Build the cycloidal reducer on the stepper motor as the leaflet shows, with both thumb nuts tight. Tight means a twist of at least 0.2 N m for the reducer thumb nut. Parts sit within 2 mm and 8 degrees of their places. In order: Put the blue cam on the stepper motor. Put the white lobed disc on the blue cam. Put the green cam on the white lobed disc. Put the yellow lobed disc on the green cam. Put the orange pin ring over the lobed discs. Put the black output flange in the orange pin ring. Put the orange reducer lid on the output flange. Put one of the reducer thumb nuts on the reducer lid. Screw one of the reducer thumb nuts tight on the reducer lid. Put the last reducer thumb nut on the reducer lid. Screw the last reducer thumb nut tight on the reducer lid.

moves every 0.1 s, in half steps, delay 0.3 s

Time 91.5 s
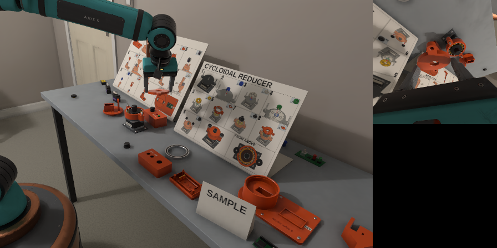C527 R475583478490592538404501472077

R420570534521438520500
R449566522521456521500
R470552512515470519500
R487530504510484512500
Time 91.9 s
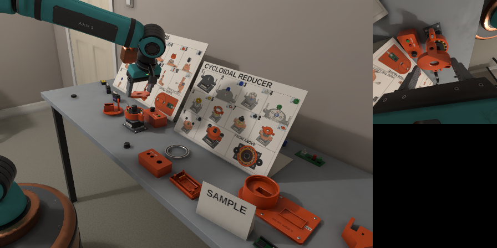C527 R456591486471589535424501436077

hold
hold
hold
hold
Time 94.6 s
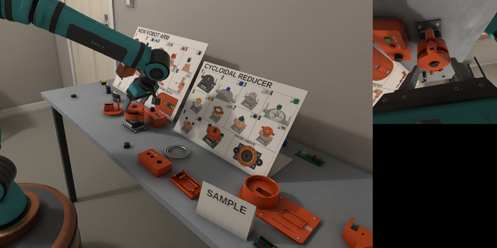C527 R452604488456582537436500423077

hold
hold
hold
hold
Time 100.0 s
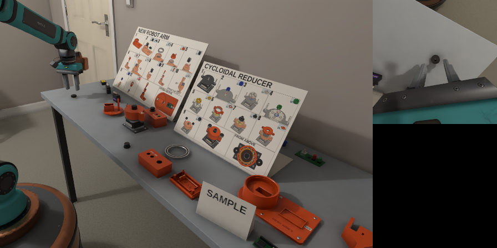C527 R365616558501600500402501517042

R500540500
R499530497
hold
R499506497
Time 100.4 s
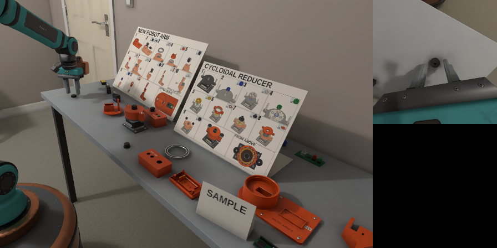C527 R364623558500600500402500517042

hold
R501500498500500500460
R501498498500500500460
R501498498500500500460
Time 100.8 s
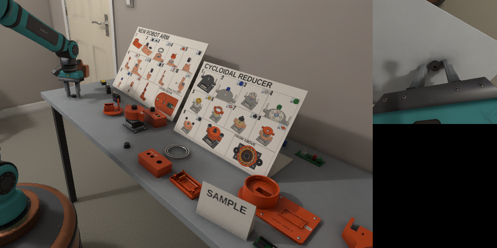C527 R364626558500600500402500517042

R499498497500500500475
hold
hold
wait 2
R512482490507496499500
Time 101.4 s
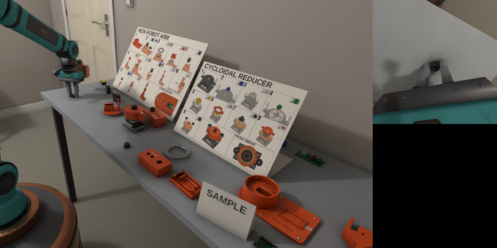C527 R364626558500600499402500517025

R528464480514492498500
R554446460521486497500
R574440441526482497500
R593440426524480496500
R602442417521480497500
R605446411517478497500
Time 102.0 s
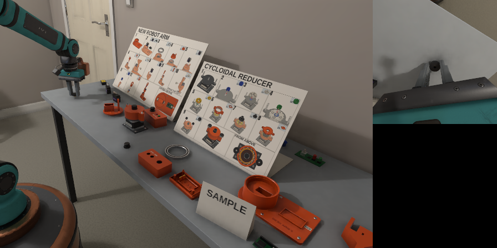C527 R368622556500600505401500514025

R605450411514476498500
R605452410510472498500
R606454408505470498500
R607454406499466497500
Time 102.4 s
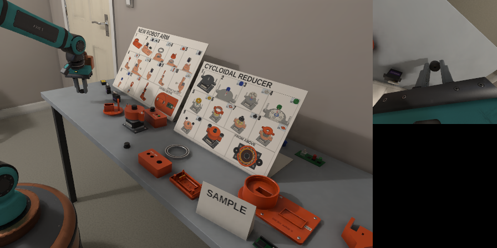C527 R383613544500598518400499502025

R608454404495464497500
R608456404488458496500
R609460402482454496500
R612464401479450492500
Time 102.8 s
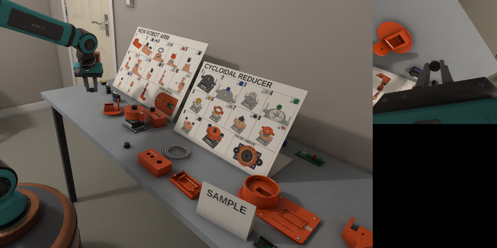C527 R400605529497597523401500486025

R613466400476446490500
R615472399478442487500
R617476400476438486500
R617482400480436486500
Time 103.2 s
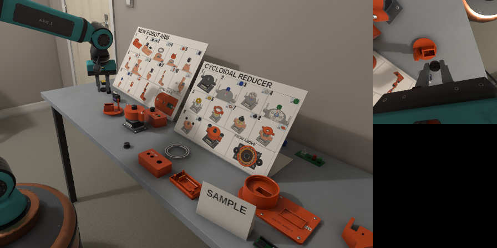C527 R418599514494599515407500463025

R619488401483434485500
R618498402488432487500
R614508405493432492500
R603522415496438496500
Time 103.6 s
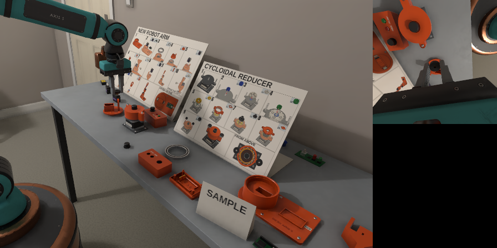C527 R436595498498600503425501434025

R585532428498446499500
R559538449501460503500
R533536470502472505500
R516526486
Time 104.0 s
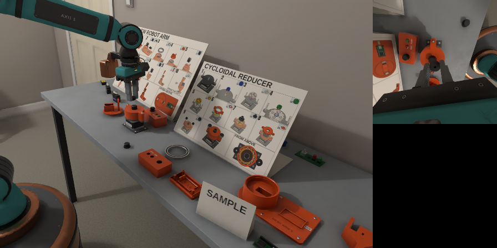C527 R456597482503600499457501410025

hold
hold
hold
hold
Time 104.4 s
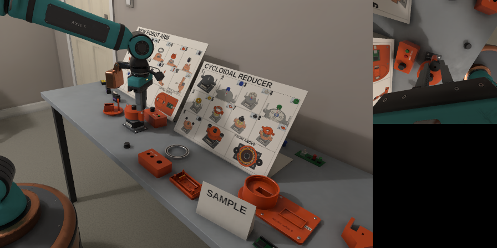C527 R462602477501600501471501404025

hold
hold
hold
hold
R496498500
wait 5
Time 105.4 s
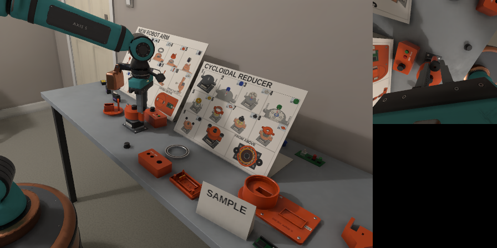C527 R462603477500600501472501404025

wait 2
R497500501498500504500
R497504501
R499508502498500504500
R497510501
hold
R497502501500508500500
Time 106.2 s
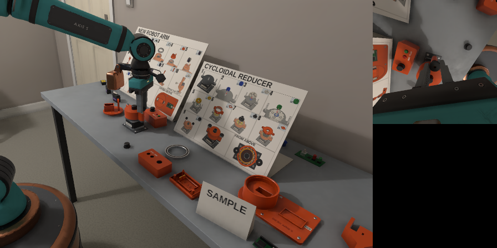C527 R462603477499600500472499404025

R498500499500546500500
R498500499497592501500
R498500499497626501500
R498500499497644501500
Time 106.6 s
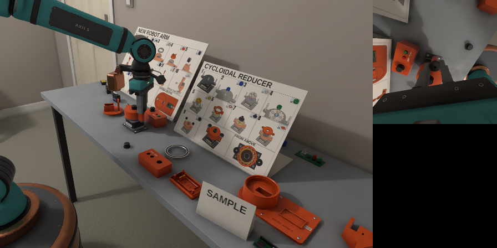C527 R462604477499600500470499405025

R498500499498648499500
R498500499496650498500
R498500499496650498500
R498500499496650498500
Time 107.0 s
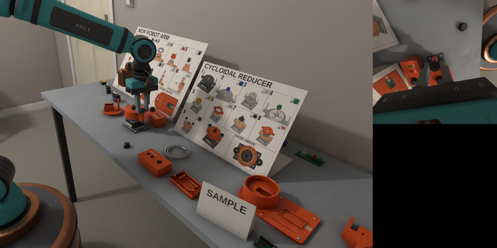C527 R462604477498600500412498453025

R498500499496652498500
R498500499496652498500
R498500499496652498500
R500500500496650498500
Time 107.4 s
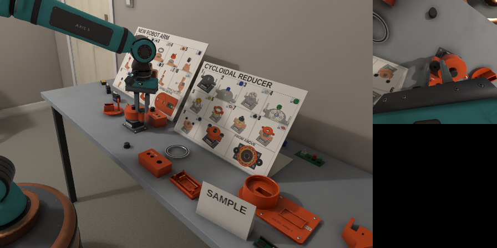C527 R462604477498600499406498533025

R500500500496650498500
R500500500496650498500
R500500500496650498500
R500498500495652497500
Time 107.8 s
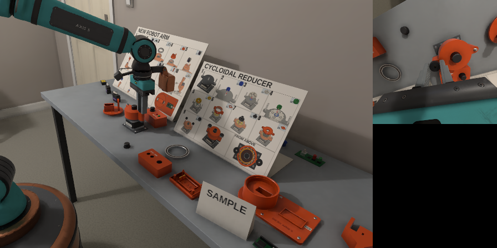C527 R462604477497600500461499592025

R498498499495652497500
R498498499495652497500
R498498499496650498500
R498498499496650500500
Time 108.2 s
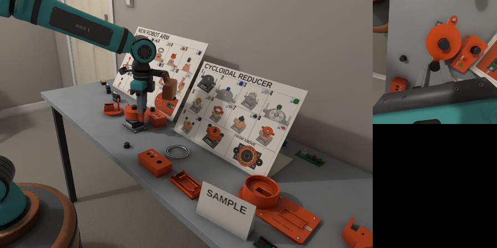C527 R462604478498600500533501594025

R498498499497650501500
R498498499497650501500
R498498499497650501500
R498498499497650501500
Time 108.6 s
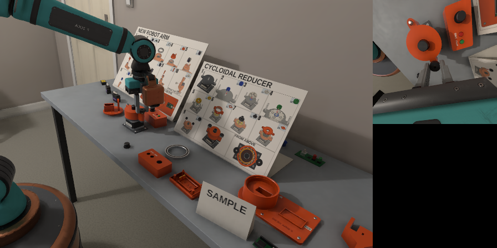C527 R462604478499600500592501539025

R498498499497650501500
R498498499497642501500
R498498499497604501500
R498498499498558499510
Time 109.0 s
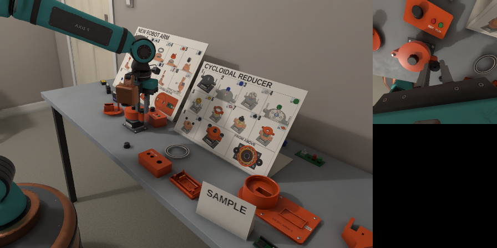C527 R462605478499600500591501458025

R498498499500522500508
hold
hold
hold
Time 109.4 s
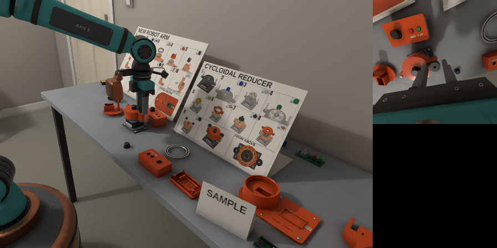C527 R462605478499600499555500417035

hold
R498496499500456500500
R498498499500414500500
R498498499502378501500
R498498499502366501500
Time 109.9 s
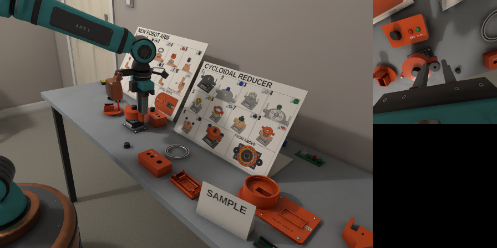C527 R462605477498600500555501416033

R496496498503360499500
R496496498503360499500
R496496498503360499500
R498498499502360501500
